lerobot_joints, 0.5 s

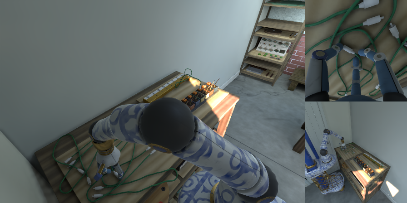R joints -52 40 -35 103 30 46 -2, 487 204 874, 3 1 -100, 100 7 3, 35, tips 0 -45 150, 13 7 147, -13 7 147. Torso joints 521. Base. Camera 95 332 1537, 56 -54 -63, -72 -70 -3
{"j1.pos": -52.0, "j2.pos": 39.6, "j3.pos": -35.0, "j4.pos": 102.8, "j5.pos": 30.2, "j6.pos": 45.7, "j7.pos": -1.9, "grip.pos": 24, "thumb_x.pos": 0.0, "thumb_y.pos": -45.4, "thumb_z.pos": 149.7, "index_x.pos": 13.5, "index_y.pos": 7.4, "index_z.pos": 147.0, "middle_x.pos": -13.4, "middle_y.pos": 7.4, "middle_z.pos": 146.5, "t1.pos": 521.2, "forward.pos": 0.0, "left.pos": 0.0, "turn_left.pos": 0.0}

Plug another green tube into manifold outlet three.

{"j1.pos": -52.0, "j2.pos": 39.9, "j3.pos": -34.7, "j4.pos": 103.3, "j5.pos": 30.5, "j6.pos": 44.5, "j7.pos": -2.1, "grip.pos": 26, "thumb_x.pos": 0.0, "thumb_y.pos": -48.9, "thumb_z.pos": 139.2, "index_x.pos": 13.6, "index_y.pos": 7.4, "index_z.pos": 146.9, "middle_x.pos": -12.9, "middle_y.pos": 7.2, "middle_z.pos": 146.8, "t1.pos": 520.8, "forward.pos": 0.0, "left.pos": 0.0, "turn_left.pos": 0.0}
